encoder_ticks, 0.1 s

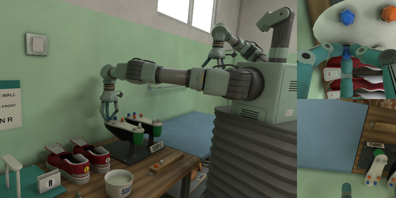R joints 115 22 -75 105 -110 134 131, 379 -59 444, 0 0 -100, 0 100 0, 142, tips 0 -82 147, 71 41 147, -71 41 147. L joints 95 44 -105 48 -111 101 -157, 604 472 185, 0 0 -100, -61 -79 0, 12, tips 0 14 146, 12 -7 146, -13 -7 146. Torso joints 370. Base. Camera -408 834 483, 84 -51 -17, -50 -86 6
3361,2293,1199,3246,802,3576,3543,142,0,-82,147,71,41,147,-71,41,147,3125,2554,857,2589,787,3194,264,12,0,14,146,12,-7,146,-13,-7,146,370,0,0,2048

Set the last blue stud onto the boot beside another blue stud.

3361,2293,1199,3245,802,3576,3543,142,0,-82,147,71,41,147,-71,41,147,3118,2557,873,2591,773,3200,493,13,0,15,146,14,-7,146,-14,-7,146,370,0,0,2048
